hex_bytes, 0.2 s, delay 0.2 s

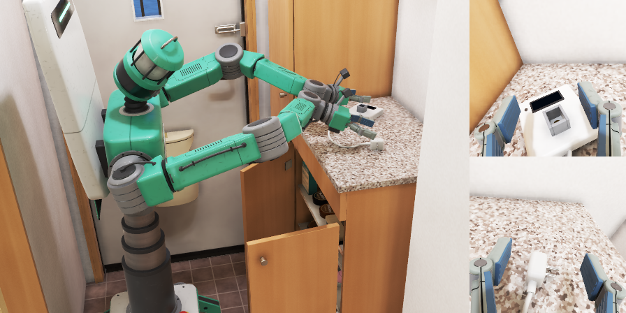R 384 772 1588, 92 36 -13, -14 0 -99, 75. L 396 763 1839, 82 29 49, 52 0 -86, 65. Base. Camera 1805, -3 47 88, 100 6 0

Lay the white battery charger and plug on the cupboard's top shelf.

76A80488F7DE86480F5B176A81187B8348627EB71A800800800
